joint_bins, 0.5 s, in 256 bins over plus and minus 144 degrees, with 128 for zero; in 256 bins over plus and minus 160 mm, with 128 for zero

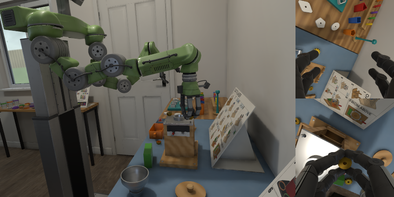R joints -9 41 52 6 137 124 -154, 659 -104 212, 0 0 -100, 50 -87 0, 0, tips 19 -6 147, 18 6 147, -18 6 147, -18 -5 147. L joints 29 -7 64 89 126 142 -56, 513 432 328, 52 27 -81, 72 38 58, 98, tips 19 57 147, 18 -57 147, -18 -57 147, -18 57 147. Torso joints 745. Base. Camera 699 -873 466, -27 94 -21, 96 26 -8

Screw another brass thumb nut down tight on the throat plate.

128 128 127 129 127 129 127 0 128 128 128 128 128 128 128 128 128 128 128 128 128 128 129 127 128 129 128 198 128 128 128 128 128 128 128 128 128 128 128 128 125 128 128 128
